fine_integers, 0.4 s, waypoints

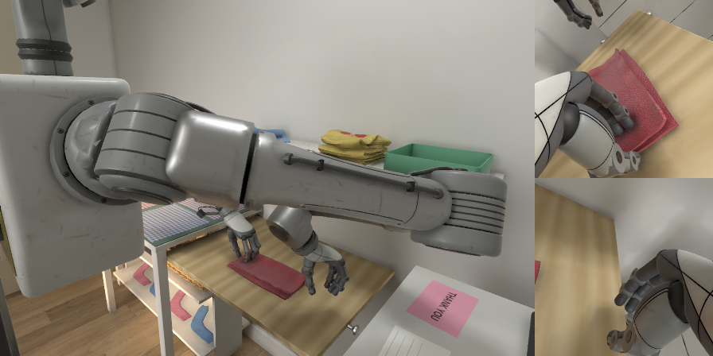R 512 -210 816, 0 1 -100, 90 -43 0, 32, tips 15 27 134, 25 75 136, 7 75 135, -12 76 131. L 549 123 745, 9 -7 -99, -3 100 -8, 28, tips 15 -28 134, 25 -72 135, 7 -73 135, -12 -73 131. Base. Camera -69 -563 1299, 70 66 -29, 69 -72 2
51226,-21030,81558,-26523,-16785,-87,3193,1467,2690,13412,2462,7501,13562,657,7506,13503,-1150,7554,13137,54859,12297,74508,-470,30476,-1130,2831,1484,-2808,13441,2470,-7236,13506,660,-7282,13518,-1153,-7329,13106,0,0,0

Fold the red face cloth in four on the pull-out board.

51265,-21070,81640,-26450,-16917,-97,3280,1453,2701,13412,2459,7478,13508,658,7479,13567,-1152,7548,13140,54844,12348,73946,-488,30468,-1020,1780,1584,-3408,13441,2470,-6927,13499,660,-6778,13515,-1152,-6916,13106,-46,7,1
